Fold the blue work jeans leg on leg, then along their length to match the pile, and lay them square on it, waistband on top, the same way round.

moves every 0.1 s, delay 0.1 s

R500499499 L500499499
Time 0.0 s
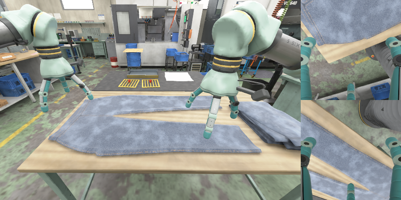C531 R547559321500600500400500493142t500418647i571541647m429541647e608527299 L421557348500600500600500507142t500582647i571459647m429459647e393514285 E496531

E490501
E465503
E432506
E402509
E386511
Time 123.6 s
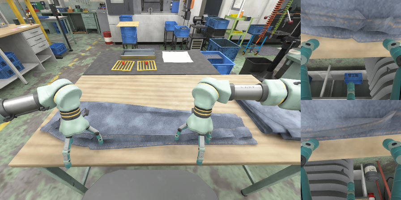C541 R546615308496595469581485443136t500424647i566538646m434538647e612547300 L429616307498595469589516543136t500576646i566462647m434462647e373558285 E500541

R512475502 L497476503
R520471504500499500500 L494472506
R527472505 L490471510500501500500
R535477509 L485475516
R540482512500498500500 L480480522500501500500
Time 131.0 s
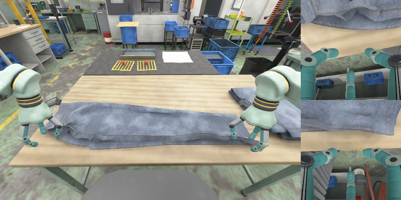C541 R592605308499597476585488448054t500462646i529517645m471517646e636540268 L395606314492597476596514523057t500540646i530482646m470482646e362548268 E500541

R466498508507499500500t500500501i506503502m494503502 L518498505507495498500t500488498i490506497m510506497
R462498509507499501500t500496502 L520498506507495498500t500500501i507496502m493496502
R458499511506499501500 L522498507507495499500
R454499512506499501500 L524498507507495499500
R450499513506499500500 L527498508507495498500
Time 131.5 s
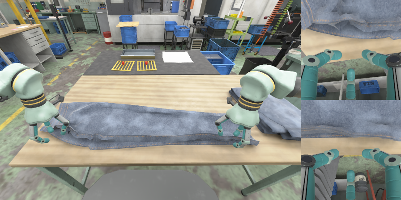C541 R577605313500599485585492448055t500464646i531517646m469517647e630539278 L403605317495599485594509532051t500535646i529483646m471483646e363549270 E500541

R447498514507499500500e470494539 L529498509507495498500
R444498514507499500500 L530498510506495498500
R443499514507499500500 L531498511506496499500
R446499513506499501500 L529499510506496499500
R451499513505499501500 L527499509506497499500
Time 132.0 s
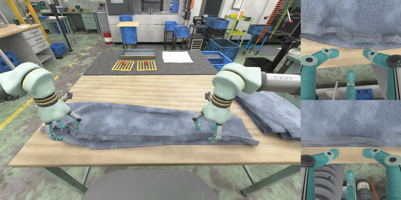C541 R555605319501600494586496449056t500464646i531518646m469517647e616537295 L415605321498600494592504539055t500536646i531482646m469482647e367550276 E500541

R460498511504500501500 L523499507505497499500
R467499508503500500500 L519498505
R476499505 L514498503502498499500
R484499503502499501500 L509498502
R492499502
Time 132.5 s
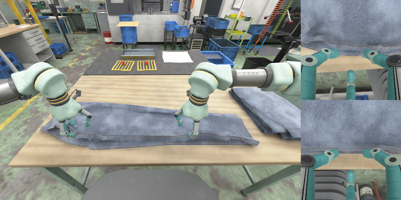C541 R540605323501600499586499450056t500464646i531518646m469517647e606537303 L424605324499600499591501542055t500536646i531482646m469482647e370551281 E500541

L503499500
L502499499501500500500
hold
hold
hold
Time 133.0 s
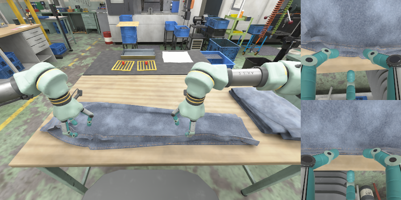C541 R538605324500600500587500450056t500464646i531518646m469517647e605537303 L425605325500600500591500542055t500536646i531482646m469482647e370552281 E500541

R501501498 L500501499
R501504498 L500504499
R501510498 L500510500
R501516498 L499515500
R500519498 L499519501
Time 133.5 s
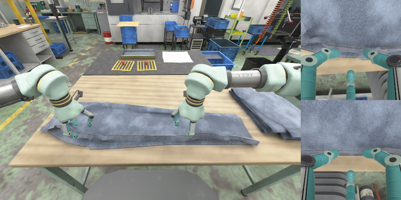C541 R538608324500600500587500450056t500464646i531518646m469517647e605539304 L424608325500600500591500542055t500536646i531482646m469482647e370553281 E500541

R500521498 L499520501
R500521498 L499521501
R501521498 L499521501
R501520498 L499521501
R500520498 L499520501
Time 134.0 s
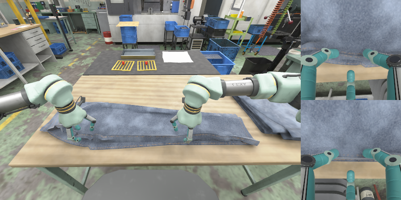C541 R538617324500600500587500450056t500464646i531518646m469517647e605545305 L424617326500600500591500542055t500536646i531482646m469482647e370557281 E500541

R500516498 L499516500
R500511498 L500511500
R501505499
R501502499
hold
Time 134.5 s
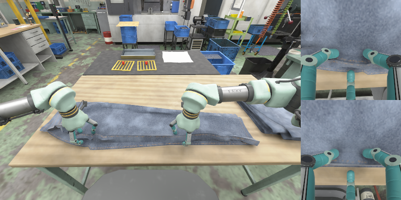C541 R538622323500600500587500450056t500464646i531518646m469517647e605548305 L423622326500600500591500542055t500536646i531482646m469482647e370560280 E500541

Rt500503500i498499500m503499500 Lt500497500i498501500m502501500
Rt500506499i493496499m508496498 Lt500494499i493504498m508505498
Rt500502500i498499500m502499500 Lt500498500i498501500m502501500
Rt500507498i491495497m509495497 Lt500494499i492505498m509505498
Rt500502501i499500501m500500501 Lt500498501i499500501m500500501
Rt500504499i495497499m506497499 Lt500495499i495503499m506504498
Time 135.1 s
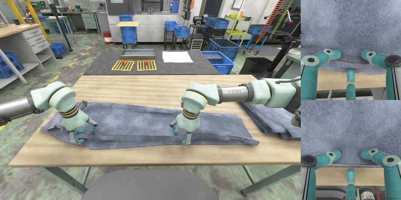C541 R538622323500600500587500450041t500471645i524514645m476514645e605548305 L423622326500600500591500542041t500530646i525486645m476486646e370560280 E500541

Rt500500501i501501501m500500501 Lt500499501i500500501m500500501
Rt500504499i496498499m505497499 Lt500496499i496503499m505503499
Rt500512496i486492494m514492494 Lt500490497i487508495m513507495
Rt500520492i476486488m523487488 Lt500497499i497502499m503502499
Rt500520491i476486486m524486486 Lt500500501i501499502m498499502
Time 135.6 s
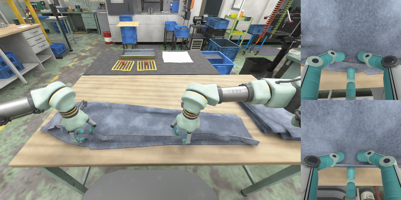C541 R538622323500600500587500450013t500483642i512507641m489506641e605548305 L423622326500600500591500542021t500521644i516491643m485491643e370560280 E500541

Rt500514494i483490490 Lt500498500i498501500m502501500
Rt500505499i491497497m509496497 Lt500489496i487507494m513508494
Rt500500502i496500501m504500501 Lt500485494i482511490m519511490
Rt500499502i498501501m503500501 L500499499t500487494i484509491m516509491
Ri499502501m502501501 Lt500491496i489506494m511506494
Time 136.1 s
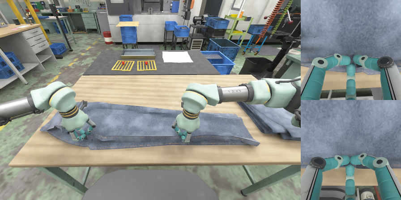C541 R538622323500600500587500450004t500488642i508503641m491503641e605548305 L423622326500600500591500542003t500512641i508496640m493497640e370560280 E500541

Rt500500502i499502502m502501502 Lt500491496i487506493m513506493
Rt500499502i501502502m500502502 Lt500486493i482509489m518509488
Rt500501501i499500501m502500500 Lt500485493i481510488m518509487
Rt500508497i490495495m510495495 Lt500484492i481510487m519510486
Rt500514492i483491488m517490488 Lt500484491i480510486m520510485
Rt500518489i477488482m523487482 Lt500483491m520511485
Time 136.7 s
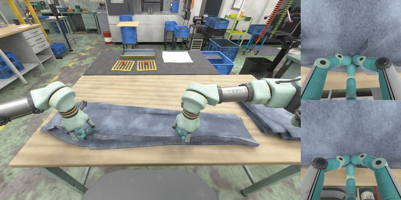C541 R538622323500600500587500450002t500491643i508503643m492504643e605548305 L423622326500600500591500542001t500511643i507497641m494497641e370560280 E500541

Rt500517489i476488482m524487481
Lt500483490i479511485m521511484
hold
Lm521512483
Lt500482489i478512483
Lm522512483
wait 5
R500499498 L500499498
R500499497 L500498497
R500499496 L500497494
R500499495 L500497492
